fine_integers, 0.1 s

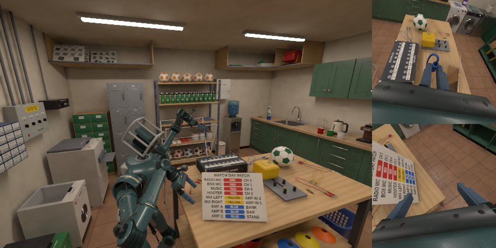R 412 -198 333, 72 7 -70, 10 -100 -1, 110. L 393 323 542, 78 27 -57, 33 -94 0, 13. Base. Camera 537 -875 862, -22 95 -23, 97 22 -1
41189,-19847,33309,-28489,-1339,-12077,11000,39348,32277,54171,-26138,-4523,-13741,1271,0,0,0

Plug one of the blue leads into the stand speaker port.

41185,-19849,33309,-28489,-1339,-12077,11000,39341,32273,54183,-26133,-4521,-13746,0,-14,-24,5
